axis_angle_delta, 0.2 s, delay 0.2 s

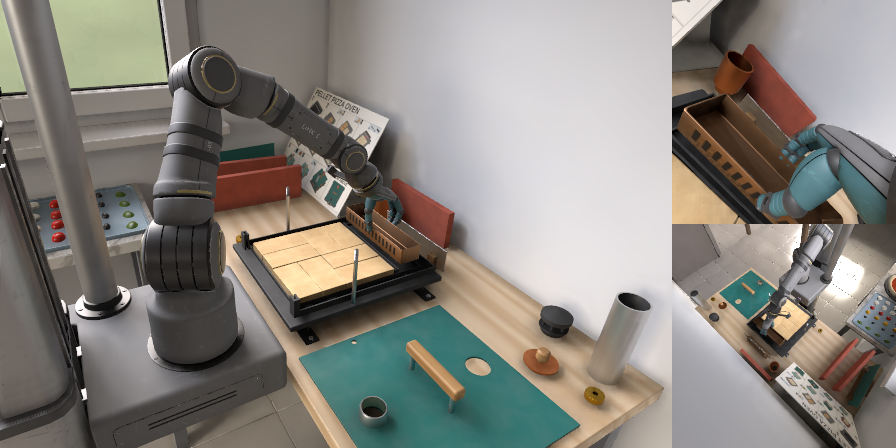R 523 150 100, 0 0 -100, 100 -1 0, 45, tips 12 10 105, 17 68 105, 3 68 105. Base. Camera -42 -589 601, 45 75 -48, 87 -50 4

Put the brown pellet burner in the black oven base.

position: 0.1 0.2 -1.0; rotation: -0.01 1.00 0.00 0.5; gripper: 3.0; thumb: 0.1 2.4 -0.5; index: 0.0 -1.6 -0.3; middle: 0.0 -1.0 -0.2
base: 0.0 0.0 0.0
